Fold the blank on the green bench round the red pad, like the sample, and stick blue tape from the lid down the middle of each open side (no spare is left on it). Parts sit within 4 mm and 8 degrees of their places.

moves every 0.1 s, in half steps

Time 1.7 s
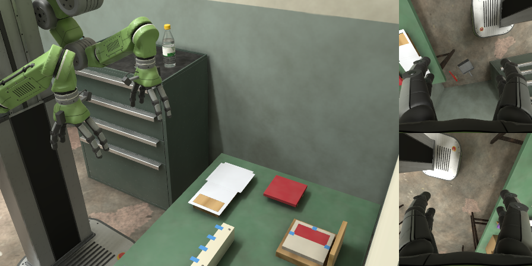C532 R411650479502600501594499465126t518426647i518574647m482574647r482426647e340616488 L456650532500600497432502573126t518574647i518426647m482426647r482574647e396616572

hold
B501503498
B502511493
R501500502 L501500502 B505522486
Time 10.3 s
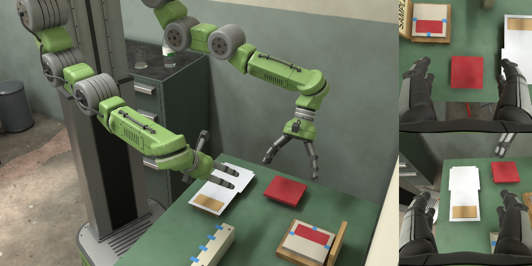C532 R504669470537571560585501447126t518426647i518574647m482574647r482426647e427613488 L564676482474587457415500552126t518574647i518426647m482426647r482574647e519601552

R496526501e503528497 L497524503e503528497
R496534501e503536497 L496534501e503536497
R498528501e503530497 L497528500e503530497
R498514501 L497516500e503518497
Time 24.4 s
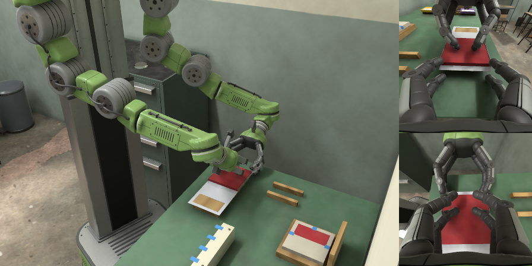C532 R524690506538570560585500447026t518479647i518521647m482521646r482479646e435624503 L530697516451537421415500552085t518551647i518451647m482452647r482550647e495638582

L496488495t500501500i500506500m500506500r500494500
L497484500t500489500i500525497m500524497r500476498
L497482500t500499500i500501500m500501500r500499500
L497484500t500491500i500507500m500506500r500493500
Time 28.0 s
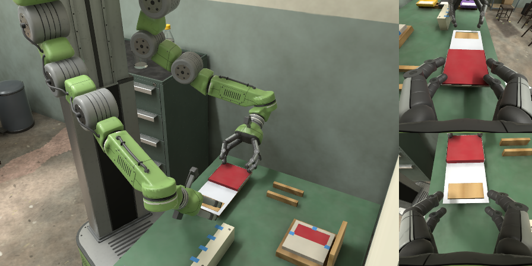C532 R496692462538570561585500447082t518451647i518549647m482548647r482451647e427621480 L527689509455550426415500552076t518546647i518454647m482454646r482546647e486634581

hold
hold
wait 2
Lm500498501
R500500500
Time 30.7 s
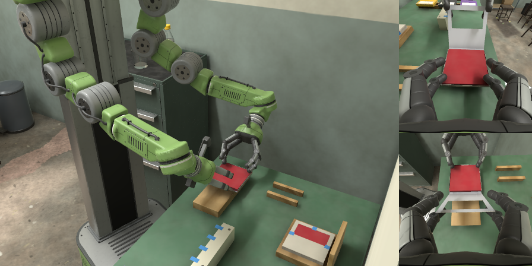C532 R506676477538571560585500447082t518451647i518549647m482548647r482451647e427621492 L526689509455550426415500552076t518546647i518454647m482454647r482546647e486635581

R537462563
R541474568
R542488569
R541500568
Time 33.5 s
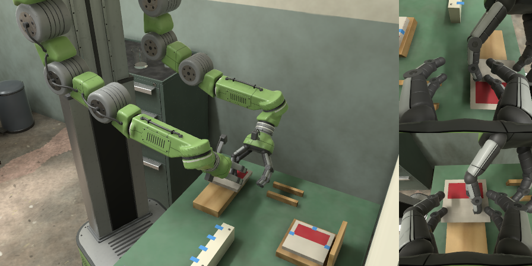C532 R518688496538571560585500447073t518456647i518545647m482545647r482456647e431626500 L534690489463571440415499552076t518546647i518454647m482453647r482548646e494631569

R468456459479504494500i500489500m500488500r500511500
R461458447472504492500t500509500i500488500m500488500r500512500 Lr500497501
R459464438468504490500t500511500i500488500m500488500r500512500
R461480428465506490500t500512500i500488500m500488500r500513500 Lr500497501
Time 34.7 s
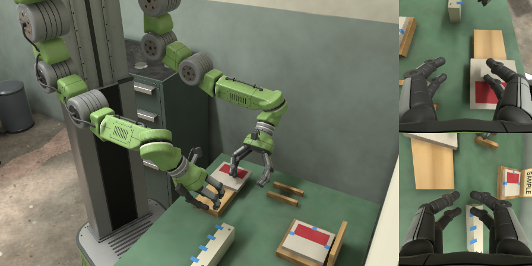C532 R505682452555583508576455453018t518483646i518516645m482516645r482484645e415632501 L533690489462571440415499552076t518546647i518454647m482453647r482547646e494631569

R501506455485504494500 Lr500496501
R502504475 L497506503
hold
R498500501
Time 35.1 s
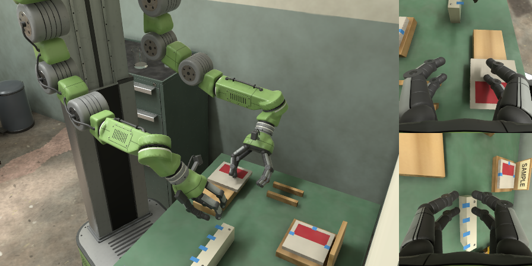C532 R505683446557582502574450455023t518480647i518520646m482520646r482480647e416633500 L533690489463571440415499552076t518546647i518454647m482453647r482547647e494631569

hold
hold
R503516497498502501500
R508532494
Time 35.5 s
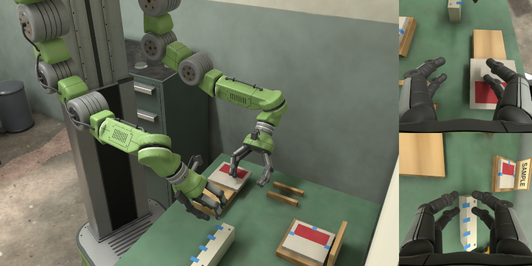C532 R505684445557582501574450454023t518480647i518520646m482520646r482480647e416633500 L533690489462571440415499552076t518546647i518454647m482453647r482546647e494631569

R514534491
R517526489
R517514489
R515506490
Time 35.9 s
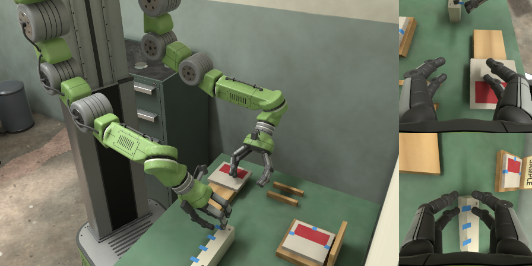C532 R509690443556583501574450454023t518480647i518520646m482520646r482480647e419633497 L533690489462571440415499552076t518546647i518454647m482453647r482547647e494631569

R511500494
hold
Lr500495500
hold
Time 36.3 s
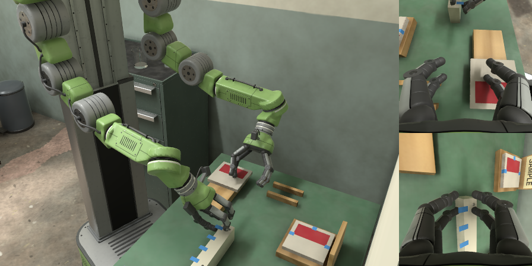C532 R510690442556583501574450454023t518480647i518520646m482520646r482480647e420632496 L533690489462571440415499552076t518546647i518454647m482453647r482546647e494631569

Rt500503500i500498500m500497500r500503500
R498496501t500505500i500496500m500495500r500505500
R497494503t500505500i500495500r500505500
R495494504t500505500i500495500m500495500r500505500
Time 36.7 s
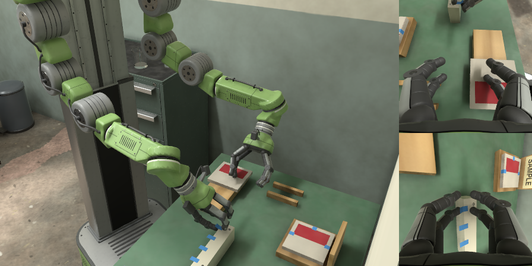C532 R510689442557582501574450454015t518485647i518516646m482515647r482485647e420632496 L533690489462571440415499552076t518546647i518454647m482453647r482546646e494631569

R493496504t500505500i500495500m500495500r500506500
R493496504t500505500i500495500m500495500r500506500
R493498504t500505500i500495500m500495500r500506500
Rt500505500i500495500m500495500r500506500
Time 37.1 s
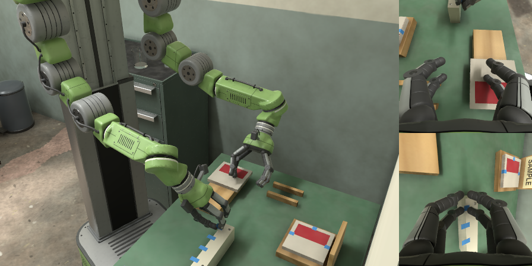C532 R509689443556583501574450454003t518491647i518510647m482510647r482490647e419633497 L533690489462571440415499552076t518546647i518454647m482453647r482546646e494631569

Rt500505500i500495500m500495500r500506499
Rt500504500i500495500m500495500
Rt500503498i500496498m500496498r500507497
Rt500505497i500492496m500491496r500512495 Lr500496501
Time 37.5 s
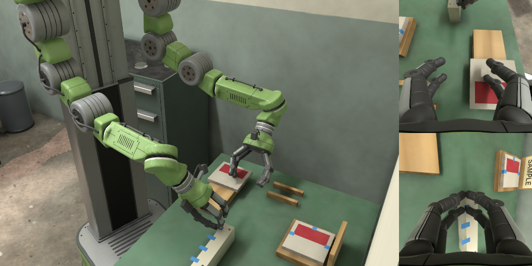C532 R509689443557582501574450454000t518494647i518507647m482507647r482491648e419633497 L533690489462571440415499552076t518546647i518454647m482453647r482546646e494631569

Rt500503498i500496497m500495497r500509496
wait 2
R500498500
R502496499i500496499
R504494499 Lr500495501
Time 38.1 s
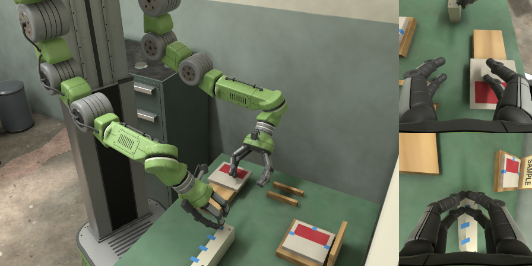C532 R509689443557582501573450454000t518495646i518508646m482506646r482492648e419632497 L533690489462571440415499552076t518546647i518454647m482453647r482546647e494631569

R504492499m500497499
R500490500r500507497
R498482504
R499474530
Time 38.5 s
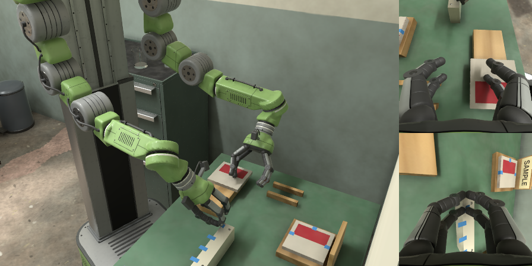C532 R509685444557582501573450454000t518495646i518508646m482506646r482492647e419632497 L533690489462571440415499552076t518546647i518454647m482453647r482547647e494631569

R500472560
R494482580t500502499
R485492591502500499500
R473502595
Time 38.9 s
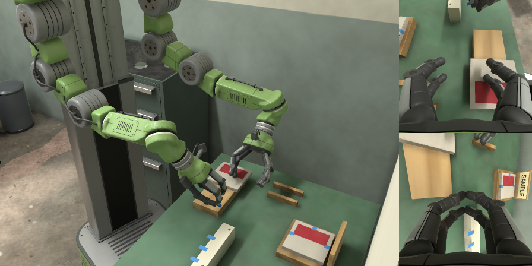C532 R507682461557582500573450454000t518494646i518507646m482506646r482492647e413635507 L533690489462571440415499552076t518546647i518454647m482453647r482546647e494631569

R463506593i500497498e445528562
R460508590500500500500
R460510590
R467512592
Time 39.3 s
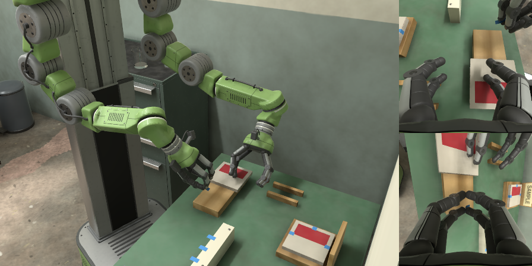C532 R499684480557582500573449454000t518495646i518508646m482506646r482492647e400639520 L533690489462571440415499552076t518546647i518454647m482453647r482546647e494631569

R477512594
R496512592
R513514588
R525516580i500496499 Lr500496500
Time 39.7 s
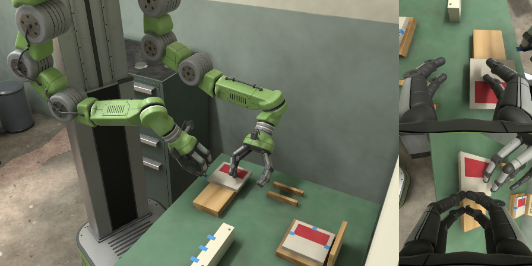C532 R499686500557582500573449454000t518495646i518508646m482506646r482492647e392641527 L533689489462571440415499552076t518546647i518454647m482453647r482546647e494631569

R530514571
R531512560502500499500
R528508547
R521506535
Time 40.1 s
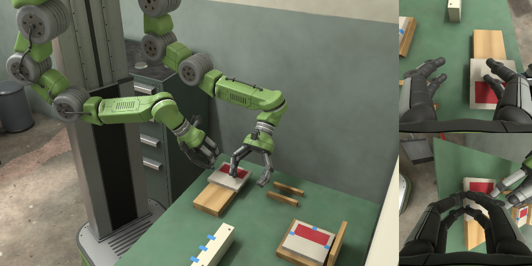C532 R506689511557582500573449453000t518495646i518508646m482506646r482492647e394641527 L533690489462571440415499552076t518546647i518454647m482453647r482546646e494631569

R516502523
R507502512
R501500504500500500500
hold
hold
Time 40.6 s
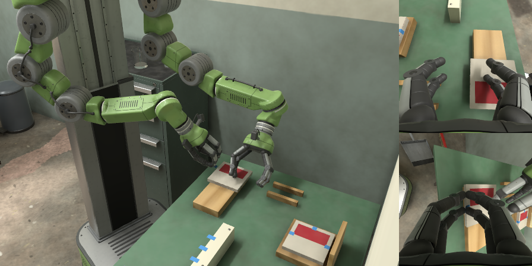C532 R508689514557582500573450453000t518495646i518508646m482506646r482492647e396641527 L533690489462571440415499552076t518546647i518454647m482453647r482546646e494631569

hold
hold
R503506495
R506512492
R506514492501500502500
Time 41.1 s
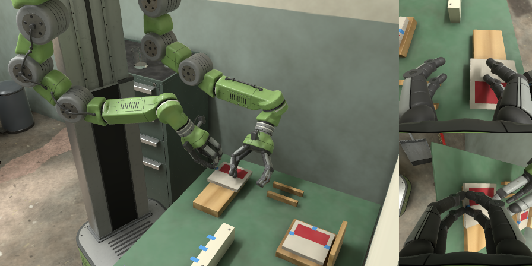C532 R509691512557582500573450453000t518495646i518508646m482506646r482492647e397641527 L533690489462571440415499552076t518546647i518454647m482453647r482546646e494631569

R505512496
R503508497
R500506500
R498504501
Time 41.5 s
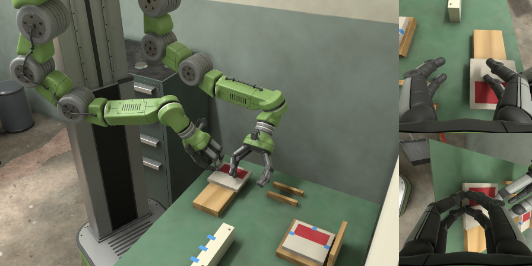C532 R509692512557582500573450453000t518495646i518508646m482507646r482492647e398642527 L533690489462571440415499552076t518546647i518454647m482453647r482546646e494631569

Lr500495501
hold
hold
Rt499500500i500499500m500499500r500491500
Rt499500500i500499500m500500501r500492499
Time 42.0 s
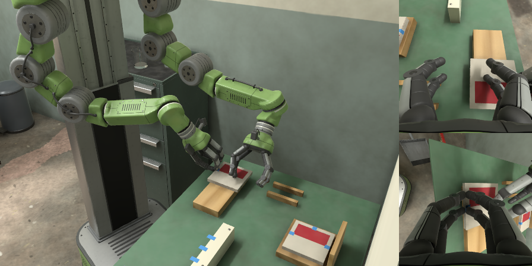C532 R509692512557582500573450453000t518495646i518508646m482507646r482492647e398642527 L533690489462571440415499552076t518546647i518454647m482453647r482546647e494631569

Rt500501500i500499500m500500501r500492499
Rt501501500i500499500m500501500r500490499
Rm500500499r500487501
Rm500500499r500488502
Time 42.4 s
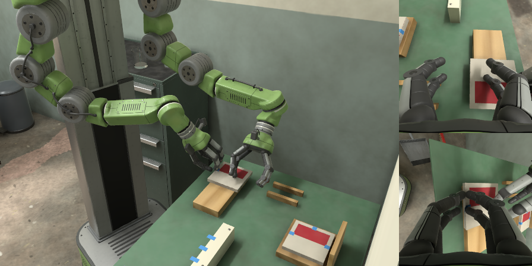C532 R509692512557582500573450453000t518494647i518508647m482507646r482482646e398642527 L533690489462571440415499552076t518546647i518454647m482453647r482546647e494631569

Ri500499499m500499500r500493501
hold
R497502500r500499500
Lr500496500
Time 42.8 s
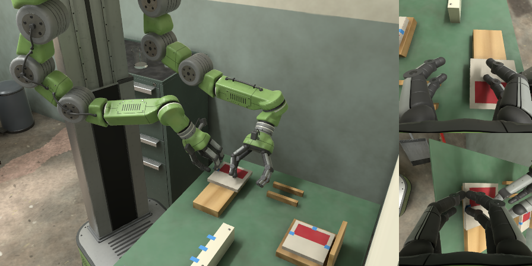C532 R509693512557582500573450453000t519494647i518508646m482507646r482473647e398642527 L533690489462571440415499552076t518546647i518454647m482453647r482546647e494631569

hold
Rm500499500
hold
R498502501
R497496505
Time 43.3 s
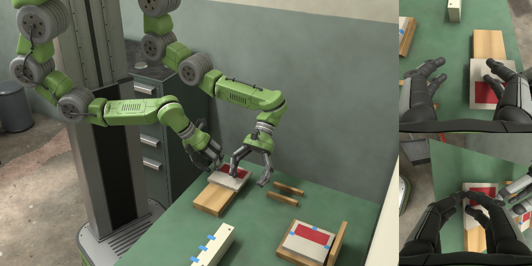C532 R509693512557582500573450453000t519494647i518508646m482507646r482472648e398642527 L533690489462571440415499552076t518546647i518454647m482453647r482546646e494631569

R495494509
R491496510
R489504509r500499500
R491512505r500499499
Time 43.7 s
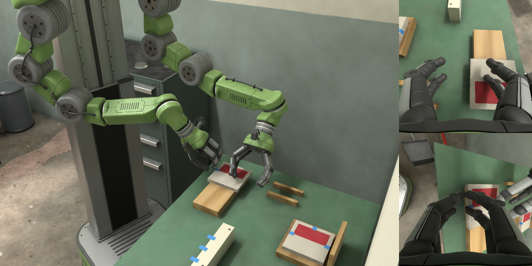C532 R508692514556583500573450453000t519494647i518508646m482507646r482472648e396642527 L533690489462571440415499552076t518546647i518454647m482453647r482546646e494631569

R494516502
R497516503r500499499
R498512501
R498508501 Lr500495501
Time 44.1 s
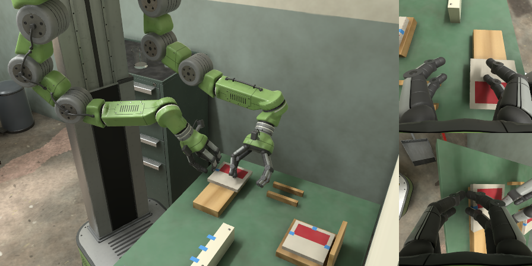C532 R507696514556583501573450453000t519494647i518508646m482506646r482471647e396642527 L533690489462571440415499552076t518546647i518454647m482453647r482546646e494631569

R498498501
R497474503
R498458501
R514466488
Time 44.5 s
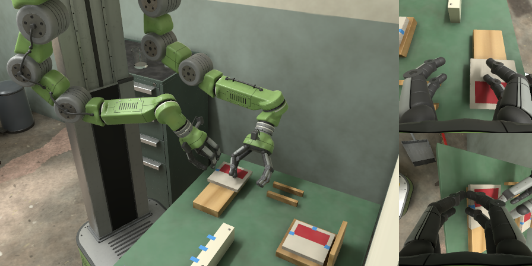C532 R507691515557582501573450453000t519494647i518508646m482506646r482471647e395641528 L533690489462571440415499552076t518546647i518454647m482453647r482546647e494631569

R529486479
R532500479 Lr500496501
R524508485
R515508490
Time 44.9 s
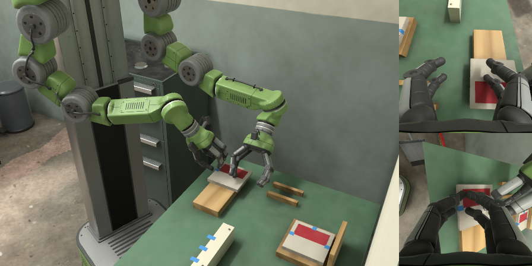C532 R513690511556583501573450453000t519494647i518508646m482506646r482471647e402641526 L533690489462571440415499552076t518546647i518454647m482453647r482547647e494631569

R509504492
hold
hold
R497498500t500498500i500503501m500504501r500504501 L497506503t500501500i500499500m500499500r500496500
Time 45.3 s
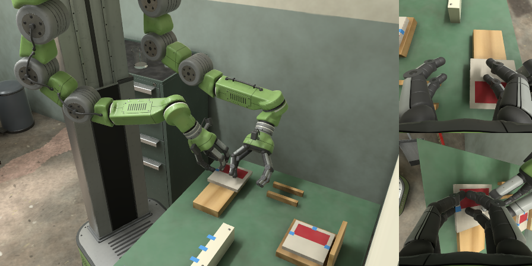C532 R514691510556583501573450453000t519494647i518509646m482506646r482470647e403641525 L533689489462571440415499552076t518546647i518454647m482453647r482546647e494631569

R488494507t500489500i500508500m500511501r500516500 L497500503t500507500i500493500m500494500r500503501
R476488509t500486500i500511500m500513501 L496492501500500497500t500512500i500487500m500488500r500511501
R461482491r500514498 L487486503511500491500t500516500i500483500m500484500r500520500
R448480465r500504499 L475482508523500484500t500516500i500483500m500483500r500522499
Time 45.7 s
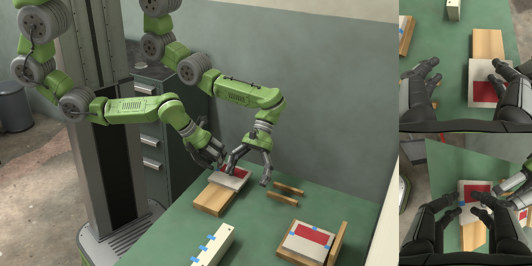C532 R508688508556583500573450453022t519481647i518518646m482518647r482486646e399641526 L532688489465575444415500552105t518560647i518440647m482440647r482560648e493631570

R443480444r500497500 L470484507529500481500r500513499
R444484430r500495501 L468488506530502480500t500506500
R459490417r500495500 L471494506530502480500
R477492410r500497500 L473498505530500480500
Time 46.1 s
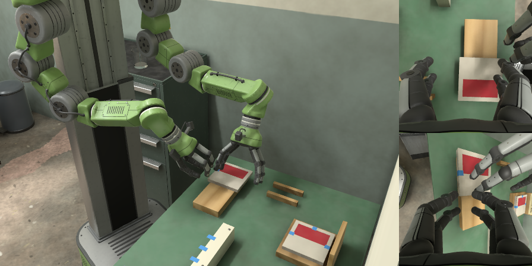C532 R498685493557582501573450453024t519480647i518520646m482520647r482481647e393640526 L526687491477590463415501553122t518569647i518431647m482431647r482569647e486628569

R493494407 L473502505530500483500
R501494408 L472504507530502483500
R507494408 L472506507530502480500
R511494410 L470510507530500480500
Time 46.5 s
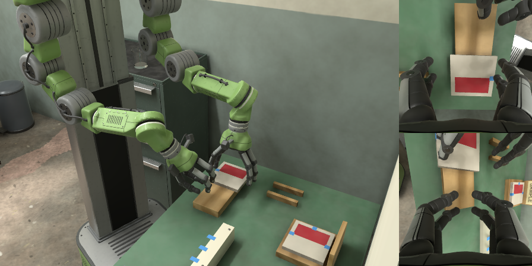C532 R499684473557582501573451453024t519480647i518520646m482520647r482480647e401639519 L521688493491598484415501553122t518569647i518431647m482431647r482569647e482626566

R512496412499498498500 L468514506530500483500
R512496414 L473516505528500484500
R512496414 L483510504517502489500
R509496414 L494502502506500495500
